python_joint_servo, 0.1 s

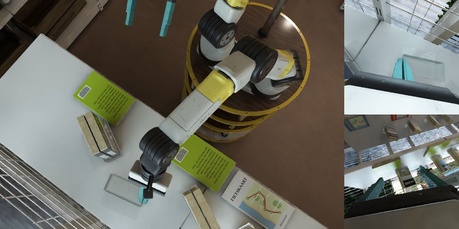R joints 17 -39 -15 114 26 64 138, 354 -282 183, 77 25 -58, -15 97 21, 110. L joints -44 38 -41 62 2 59 24, 771 -1 42, 53 11 -84, 20 -98 0, 2. Camera 680 49 939, -19 -14 -97, -57 82 -1
right.servo_j([0.295, -0.680, -0.258, 1.997, 0.455, 1.124, 2.405])
right.gripper.move(0.110)
left.servo_j([-0.775, 0.663, -0.718, 1.079, 0.032, 1.023, 0.426])
left.gripper.move(0.002)

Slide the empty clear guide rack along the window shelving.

left.servo_j([-0.774, 0.663, -0.718, 1.079, 0.033, 1.024, 0.424])
left.gripper.move(0.019)
